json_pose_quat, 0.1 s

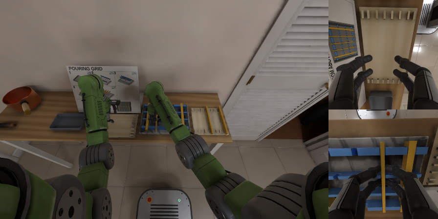R 536 53 41, 1 1 -100, 0 100 1, 1, tips 18 -9 145, 18 8 146, -18 8 146, -18 -9 146. L 523 321 88, 0 0 -100, -100 0 0, 50, tips 19 33 147, 18 -33 147, -18 -33 147, -18 33 147. Base. Camera 107 2 719, 60 1 -80, 1 -100 0
{"right": {"position": [0.536, 0.053, 0.041], "rotation": [0.004, -0.002, 1.000, 0.007], "gripper": 0.001, "thumb": [0.018, -0.009, 0.145], "index": [0.018, 0.008, 0.146], "middle": [-0.018, 0.008, 0.146], "ring": [-0.018, -0.009, 0.146]}, "left": {"position": [0.523, 0.321, 0.088], "rotation": [0.003, -0.707, 0.707, 0.000], "gripper": 0.050, "thumb": [0.019, 0.033, 0.147], "index": [0.018, -0.033, 0.147], "middle": [-0.018, -0.033, 0.147], "ring": [-0.018, 0.033, 0.147]}, "base": [0.000, 0.000, 0.000]}

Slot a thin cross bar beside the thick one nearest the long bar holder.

{"right": {"position": [0.536, 0.054, 0.041], "gripper": 0.003, "thumb": [0.018, -0.010, 0.146], "index": [0.018, 0.010, 0.146], "middle": [-0.018, 0.010, 0.146], "ring": [-0.018, -0.010, 0.146]}, "left": {"middle": [-0.018, -0.033, 0.146]}}
